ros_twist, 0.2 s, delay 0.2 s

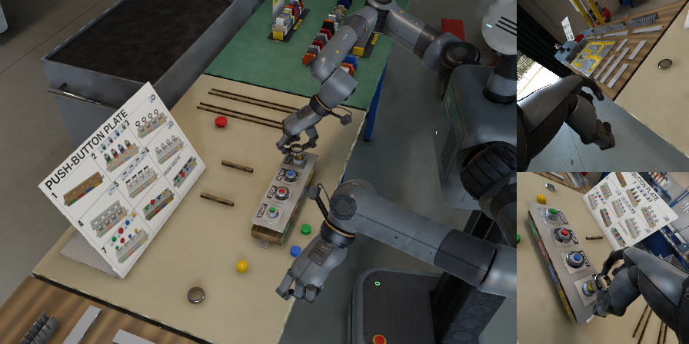R 496 -46 92, 2 0 -100, 95 32 2, 20, tips 17 21 108, 26 70 108, 6 45 64, -13 42 57. L 440 428 150, 0 1 -100, -58 -82 -1, 29, tips 17 -15 108, 27 -77 109, 6 -44 75, -13 -40 67. Base. Camera 455 949 991, 10 -70 -71, -99 -14 0

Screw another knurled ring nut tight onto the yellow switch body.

right_twist: {linear: {x: -0.002, y: 0.002, z: -0.002}, angular: {x: -0.04, y: 0.03, z: 0.03}}
right_gripper: {position: 0.005}
right_thumb: {thumb_x: 0.000, thumb_y: 0.000, thumb_z: 0.000}
right_index: {index_x: 0.000, index_y: 0.000, index_z: 0.000}
right_middle: {middle_x: 0.000, middle_y: 0.000, middle_z: 0.000}
right_ring: {ring_x: 0.000, ring_y: 0.000, ring_z: 0.000}
left_twist: {linear: {x: 0.000, y: 0.000, z: 0.000}, angular: {x: 0.00, y: 0.00, z: 0.00}}
left_gripper: {position: 0.029}
left_thumb: {thumb_x: 0.000, thumb_y: 0.000, thumb_z: 0.000}
left_index: {index_x: 0.000, index_y: 0.000, index_z: 0.000}
left_middle: {middle_x: 0.000, middle_y: 0.000, middle_z: 0.000}
left_ring: {ring_x: 0.000, ring_y: 0.000, ring_z: 0.000}
cmd_vel: {linear: {x: 0.000, y: 0.000}, angular: {z: 0.00}}
